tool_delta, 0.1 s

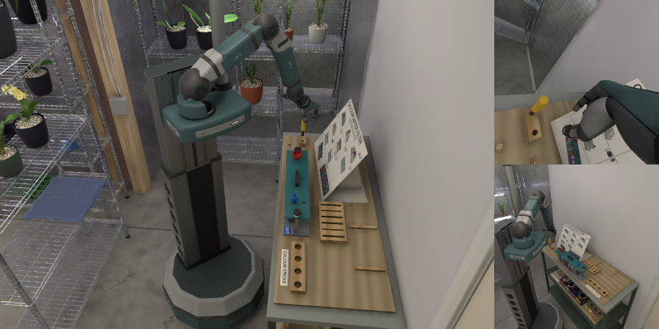R 275 1072 1632, 2 100 1, 85 -2 53, 20, tips 15 22 125, 15 72 126, 6 43 74. Base. Camera 1236, -2 63 77, 100 3 0

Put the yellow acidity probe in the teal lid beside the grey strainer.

R500500499500500500501t500500500i500500500m500499499 B500500541
